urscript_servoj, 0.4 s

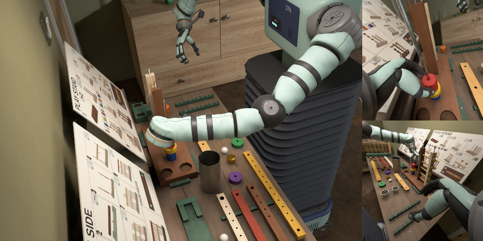R joints 44 94 -61 128 125 -29 9, 348 -210 201, -29 50 -82, 87 50 0, 56, tips 13 5 104, 18 74 105, 3 74 105. L joints 59 30 -35 48 123 -93 -12, 558 131 127, -38 -23 -90, -49 87 -1, 35, tips 12 -13 105, 18 -61 106, 3 -61 105. Torso joints 307. Base. Camera 691 941 882, -18 -75 -64, -95 30 -9
servoj([0.7607, 1.6345, -1.0691, 2.2289, 2.1826, -0.4994, 0.1634]) # right
rq_move(77) # right
set_thumb([0.013, 0.005, 0.104]) # right
set_index([0.018, 0.074, 0.105]) # right
set_middle([0.003, 0.074, 0.105]) # right
servoj([1.0249, 0.5182, -0.6129, 0.8317, 2.1469, -1.6202, -0.2111]) # left
rq_move(143) # left
set_thumb([0.012, -0.013, 0.105]) # left
set_index([0.018, -0.061, 0.106]) # left
set_middle([0.003, -0.061, 0.105]) # left
set_torso([0.307])
set_base([0.000, 0.000, 0.0000])

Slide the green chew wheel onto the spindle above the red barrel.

servoj([0.7623, 1.6356, -1.0705, 2.2323, 2.1771, -0.4974, 0.1683]) # right
rq_move(76) # right
set_thumb([0.013, 0.004, 0.104]) # right
set_index([0.018, 0.073, 0.105]) # right
set_middle([0.003, 0.073, 0.105]) # right
servoj([1.0920, 0.5602, -0.5794, 0.7377, 2.2228, -1.7412, -0.2155]) # left
rq_move(49) # left
set_thumb([0.012, -0.001, 0.105]) # left
set_index([0.018, -0.078, 0.106]) # left
set_middle([0.003, -0.078, 0.105]) # left
set_base([0.000, 0.000, -0.0002])
